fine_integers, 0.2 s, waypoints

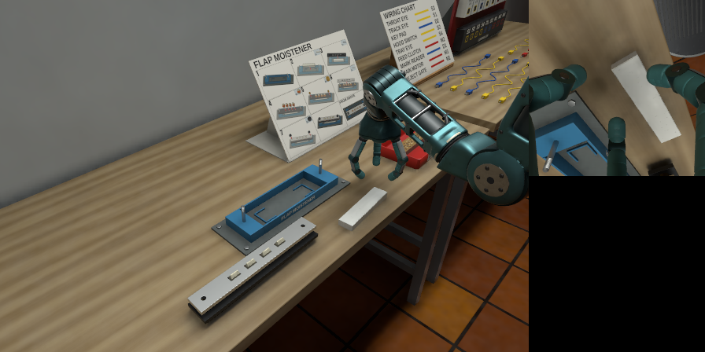R 426 -61 74, -5 -2 -100, -69 73 2, 62, tips 0 -39 153, 34 20 153, -34 20 153. Base. Camera -81 563 590, 71 -43 -56, -55 -84 -5
42626,-6054,7353,11432,-28668,52,6208,0,-3950,15264,3396,1961,15287,-3404,1966,15252,0,0,0

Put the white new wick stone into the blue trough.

40814,-1750,7179,11509,-28587,-80,6209,0,-3959,15262,3348,1896,15240,-3404,2007,15251,-5,0,-2
